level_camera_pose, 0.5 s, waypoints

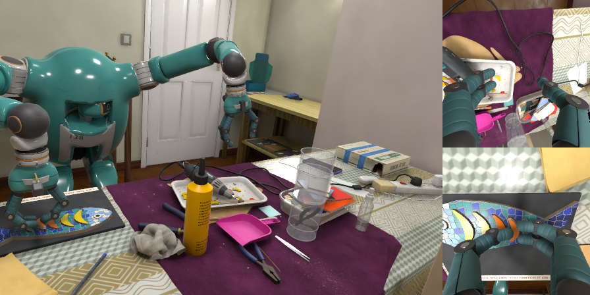R -362 425 602, 1 100 -2, -80 0 -60, 5, tips 0 -13 130, 12 9 131, -12 9 131. L 94 289 971, 22 97 11, 88 -24 41, 70, tips 0 44 145, 12 -43 147, -12 -43 147. Base. Camera 450, 3 32 95, 99 -11 0
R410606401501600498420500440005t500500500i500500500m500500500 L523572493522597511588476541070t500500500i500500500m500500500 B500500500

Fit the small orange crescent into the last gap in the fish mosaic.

R410607401501600498420500440000t500504498i500497499m500496498 L523571493521597511588476542070
